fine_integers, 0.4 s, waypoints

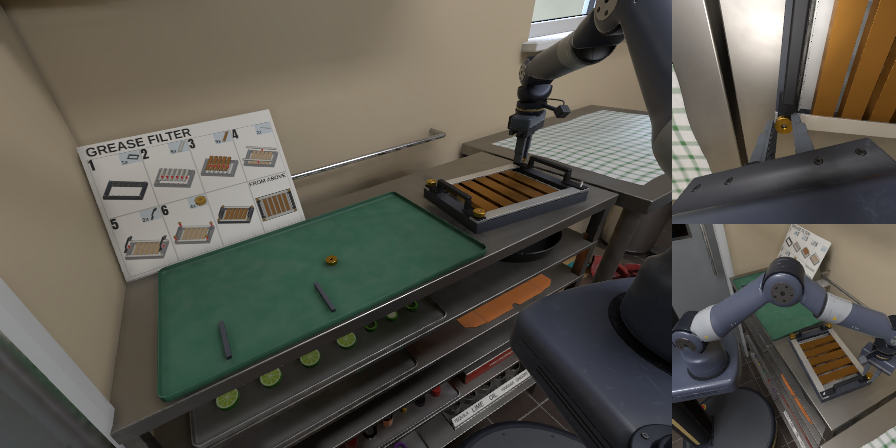R 644 -187 56, -1 0 -100, -53 85 1, 23. Base. Camera -127 449 417, 85 -9 -52, -17 -98 -10
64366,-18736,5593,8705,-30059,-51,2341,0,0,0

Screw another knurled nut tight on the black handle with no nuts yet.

64388,-18784,5601,2870,-31176,52,3841,6,-7,2
